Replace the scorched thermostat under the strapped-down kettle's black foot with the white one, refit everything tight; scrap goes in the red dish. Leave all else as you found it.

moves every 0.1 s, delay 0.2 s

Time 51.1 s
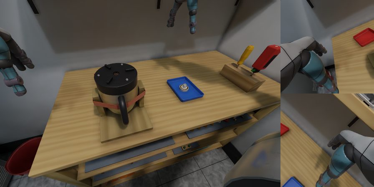C544 R547530399500600500447500585119t521486652i530630654m506630655e650503310 L416543315500600500553500415119t522514652i530370654m506370654e351519213 E468544

hold
R502500492
R506501479
R510502470
R511503467
R509503467
R509503464e490574517
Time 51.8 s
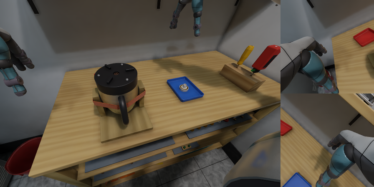C544 R550530391500600501447499585119t521486652i530630654m506630655e653514309 L416543315500600500553500415119t522514652i530370654m506370654e351519213 E468544

R511504458e488569512
R513504458
R512502464
R508500478
R503501491
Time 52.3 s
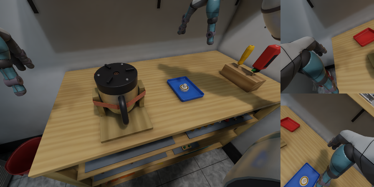C544 R556532371499600502447498585119t521486652i530630654m506630655e649553316 L416543315500600500553500415119t522514652i530370654m506370654e351519213 E468544

R500501498
hold
hold
hold
L500501500
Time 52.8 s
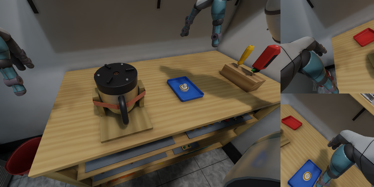C544 R557532367500600501447499585119t521486652i530630654m506630654e648557316 L416543315500600500553500415119t522514652i530370654m506370654e351519213 E468544

R500501500e498501500 Le500497498
Re498502499 Le500495497
Re497502499 Le500494497
R500501500e497502498 Le500495497
Re497502497 Le500493497
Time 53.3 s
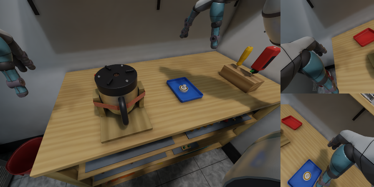C544 R557534367500600501447500585119t521486652i530630654m506630654e647559316 L416545315500600500553500415119t522514652i530370654m506370654e351520213 E468544

Re497502497 Le500492496
Re496502496 L500502500e500491496
R500501500e496502496 Le500490496
Re496501495 Le501490496
Re496502494 Le501491496
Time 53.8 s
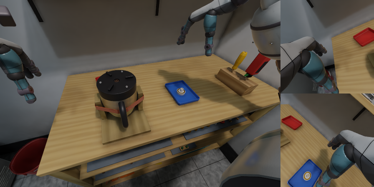C544 R556542369500600501447500585119t521486652i530630654m506630654e645569317 L415554317500600500553500415119t522514652i530370654m506370654e350525213 E468544

R500500500e496500493 Le501489496
Re496501493 Le501488496
Re496500493 Le501489496
Re496499492 Le501490496
Re496498491 Le501489496
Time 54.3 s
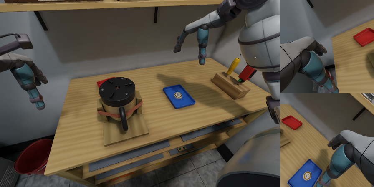C544 R554553371500600501447500585119t521486652i530630654m506630654e641579316 L413564319500600500553500415119t522514652i530370654m506370654e349529213 E468544

Re496499490 Le501487496
Re496498490 Le501487496
Re496497490 Le501487496
Re497497489 Le502487496
Re497496488 Le502487496
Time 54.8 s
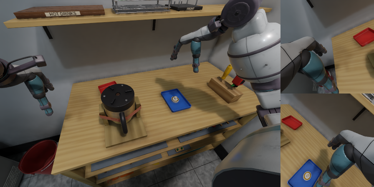C544 R553564374500600501447500585119t521486652i530630654m506630654e638590313 L412575322500600500553500415119t522514652i530370654m506370654e348534214 E468544

Re496496488 Le502486496
Re496495487 Le502485496
Re496495486 Le503484496
Re497494488 Le503486496
R500500499e498496491 L500500500e502489497
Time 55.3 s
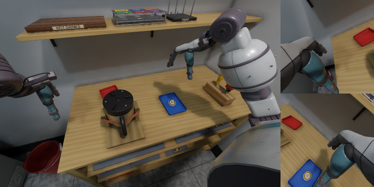C544 R551576377500600501447500585119t521486652i530630654m506630654e634601310 L410588325500600500553500415119t522514652i530370654m506370654e347539215 E468544

Re499496493 L500500500e502492498
L499498500e501494497
R500498500 Le501495498
L500499500
hold
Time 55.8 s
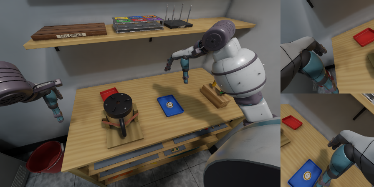C544 R549584379500600500447500585119t521486652i530630654m506630654e632606308 L408595327500600500553500415119t522514652i530370654m506370654e347541216 E468544

hold
L500499500
R500499500
hold
E503500
L500499500 E521498
E549495
E574492
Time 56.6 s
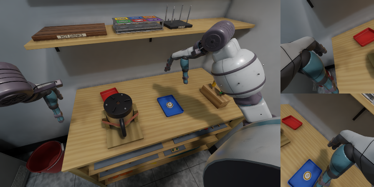C544 R550584379500600501447500585119t521486652i530630654m506630654e632606307 L408595328500600500553500415119t522514652i530370654m506370654e347541216 E469544

E581492
E565494
hold
hold
hold
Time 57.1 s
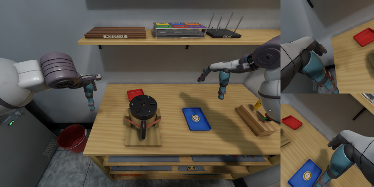C542 R593585356500600501476500597119t521486652i530630654m506630654e649607263 L443596351500600500524500403119t522514652i530370654m506370654e350542265 E487542

hold
hold
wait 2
L499500500 B500500499
L496500500500499500500 B499500497
L493500500 B498501494
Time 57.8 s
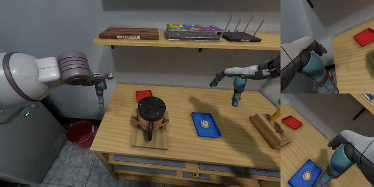C542 R601585350500600501482500598119t521486652i530630654m506630654e651607253 L450596354500600500518500402119t522514652i530370654m506370654e352542274 E490542

L491499499500498500500 B497501491
L488499499500498500500 B496501488
L485499499500497500500 B495502486
L483500499500496500500 B494502484
L480500498500496500500e492497486 B493502481
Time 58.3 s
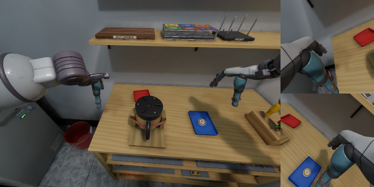C542 R601585350500600501482500598119t521486652i530630654m506630654e650607254 L446596354500600500521500402119t522514652i530370654m506370654e350542270 E490542

L478500498500496500500e492496485 B493502479
L477498498500496501500 B492503478
L477501497500495500500 B492503477
L476500497500495500500 B492503476
L476500496500495500500 B492503476
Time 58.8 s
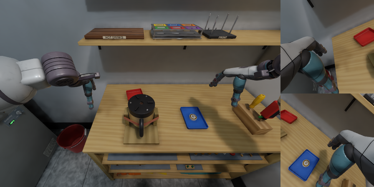C542 R601586351500600501482499598119t521486652i530630654m506630654e650607255 L435597354500600499528499404119t522514652i530370654m506370654e346542263 E490542

L476499496500495500500 B492503476
L476500495500496500500 B492502477
L477500495500496501500e492496483 B492502478
L479500495500496501500 B492502479
L481499496500496500500 B493503480
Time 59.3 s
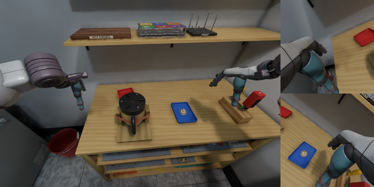C542 R601585351500600501482499598119t521486652i530630654m506630654e650607255 L422597351501600499536499407119t522514652i530370654m506370654e341543253 E490542

L483500496500496500500 B494502483
L485500497500497500500 B495502485
L488500497500498500500 B496501488
L490500498500498500500 B497501490
L493500499 B497501493
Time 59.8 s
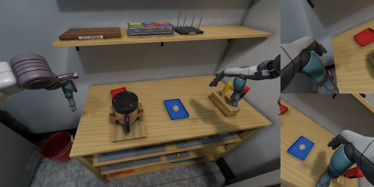C542 R601585351500600501482499598119t521486652i530630654m506630654e650607254 L414596349500600500542500409119t522514652i530370654m506370654e339542247 E490542

L497500500 B498501496
hold
hold
hold
L500500500
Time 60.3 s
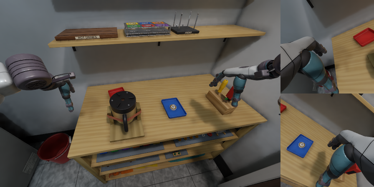C542 R601585351500600501482499598119t521486652i530630654m506630654e650607254 L411596348500600500543500410119t522514652i530370654m506370654e338542245 E490542

hold
hold
hold
hold
R486495513501495500500t500501500i500499500m500499500e516473506
R475491523501491499500t500504501i500496501m500495500e521460516
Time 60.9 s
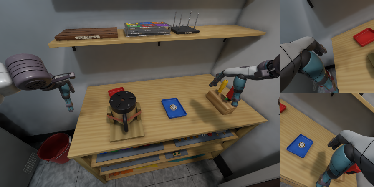C542 R601585351500600501482500598119t521486652i530630654m506630654e650607254 L411596348500600500543500410119t522514652i530370654m506370654e338542244 E490542

R480492518501492499500t500508501i500493501m500492500e513471516
Rt500510501i500490501m500490500
R498501501t500511500i500489500m500489500
Rt500511500i500490500m500489500
Rt500511500i500490500m500489500
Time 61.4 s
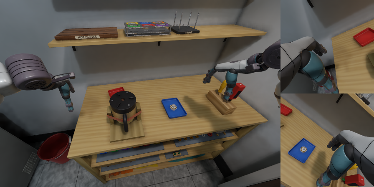C542 R594583357502600501473499596108t522494653i530622655m506623654e656596258 L411596348500600499543499410119t522514652i530370654m506370654e338542244 E490542

Rt500511500i500490500m500489500
R499500501t500511500i500489500m500489500
R498499502t500511500i500490500m500489500
R497499503500499500500t500504500i500498500m500498500
R496499503500498500500t501517498i500490499m500495499
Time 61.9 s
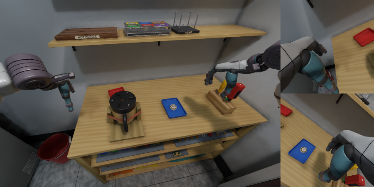C542 R594583357501600502473499596074t522511653i530605655m506605654e656596258 L411596348500600500543500410119t522514652i530370654m506370654e338542244 E490542

R495498505500498500500t500499500i500498500m500498500
R494497506500498500500t499500500i500498500m500497500
R493498507500497499500t499495501
R492497507500497499500m500499500
R492497508500497500500
